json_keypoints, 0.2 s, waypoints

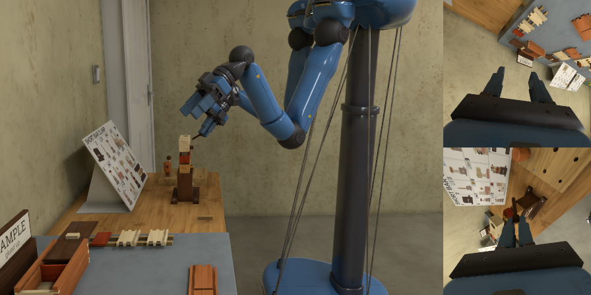R 510 -25 229, 54 45 -71, -60 -39 -70, 12. L 543 484 387, 66 39 -64, -50 87 1, 52. Base. Camera 499 1584 540, -4 -97 -23, -100 4 0
{"right": {"points": [445.3, -78.4, 314.6, 519.8, -18.3, 240.5, 500.4, -31.0, 217.7]}, "left": {"points": [463.0, 437.1, 463.7, 524.6, 514.6, 387.0, 560.5, 452.4, 386.5]}, "base": [0.0, 0.0, 0.000]}

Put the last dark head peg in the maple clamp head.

{"right": {"points": [433.3, -32.7, 340.7, 509.6, 16.4, 261.5, 500.8, 4.4, 248.1]}, "left": {"points": [463.2, 437.4, 463.5, 524.9, 514.9, 386.8, 560.7, 452.7, 386.3]}, "base": [-0.1, -0.1, 0.000]}
